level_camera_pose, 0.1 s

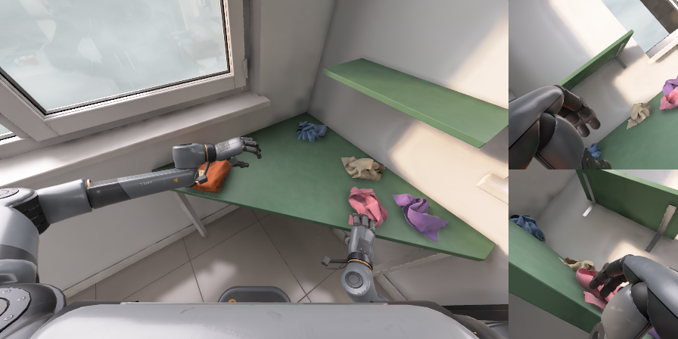R 368 631 238, 32 73 60, 35 -68 64, 75, tips 17 1 123, 28 92 124, 6 92 125, -17 93 121. L -9 452 419, 63 75 22, -70 67 -25, 42, tips 16 -18 123, 26 -76 125, 6 -76 124, -15 -76 121. Base. Head 0 50. Camera 1407, 0 77 64, 100 0 0
R592658309532573560535432564075t500500500i500500500m500500500r500500500 L498613355563575522430567475042t500500500i500500500m500500500r500500500 B500500500 E500500

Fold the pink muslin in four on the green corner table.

Rt499499500r500499500 L498613355563575521430567475042i500499500
